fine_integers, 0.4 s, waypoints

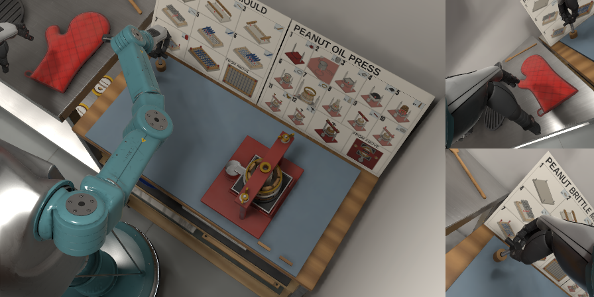R 627 -42 107, 3 0 -100, 99 -17 3, 14, tips 15 32 124, 24 62 125, 6 62 125. L 415 281 191, 0 0 -100, -100 0 0, 96, tips 15 12 123, 21 -106 124, 4 -106 125. Base. Camera -57 -578 1387, 34 16 -92, 42 -91 -1
62731,-4207,10719,23870,20171,347,1436,1540,3237,12409,2366,6191,12503,582,6156,12518,41512,28126,19148,22208,-22212,1,9600,1515,1197,12310,2122,-10565,12424,411,-10619,12530,0,0,0

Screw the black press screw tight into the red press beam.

59689,-9610,16657,23285,20962,349,60,1643,4737,11913,2266,5491,12303,585,5344,12229,41509,28121,19173,22215,-22215,-1,9600,1513,1192,12311,2123,-10560,12426,411,-10614,12531,-7,-11,-1
